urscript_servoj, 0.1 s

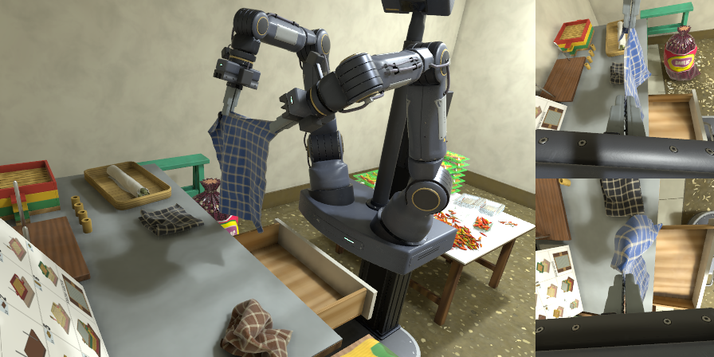R joints -44 17 -28 71 -15 85 104, 489 -161 1161, 27 1 -96, -96 -2 -27, 2. L joints 118 -31 103 81 65 88 -112, 486 43 1172, 17 -79 -59, -96 0 -27, 2. Torso joints 445. Base. Camera 997 675 1390, -57 -72 -39, -80 59 7
servoj([-0.7758, 0.2972, -0.4868, 1.2369, -0.2622, 1.4748, 1.8178]) # right
rq_move(249) # right
servoj([2.0533, -0.5458, 1.7912, 1.4108, 1.1259, 1.5387, -1.9532]) # left
rq_move(251) # left
set_torso([0.445])
set_base([0.000, 0.000, 0.0000])

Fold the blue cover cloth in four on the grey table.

servoj([-0.7628, 0.2948, -0.4919, 1.2494, -0.2653, 1.4540, 1.8031]) # right
rq_move(243) # right
servoj([2.0557, -0.5459, 1.7788, 1.4049, 1.1075, 1.5374, -1.9619]) # left
rq_move(254) # left
